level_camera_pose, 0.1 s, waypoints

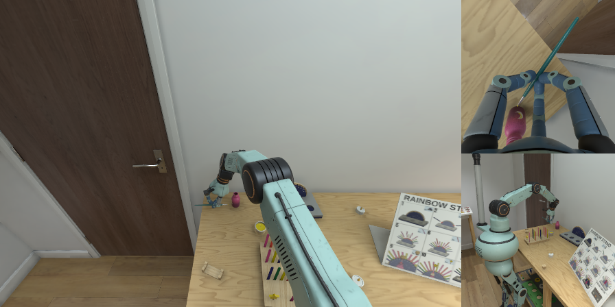R -85 717 598, -32 94 -9, -30 -1 95, 4, tips 0 -12 147, 7 6 145, -6 6 145. Base. Head -15 35. Camera 787, 0 57 82, 100 0 0
R479679399468594491470499595004t500500500i500500500m500500500 B500500500 E500500

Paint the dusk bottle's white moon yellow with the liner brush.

R479679400467594490470500596000t500508496i495495496m506495496 B500499500
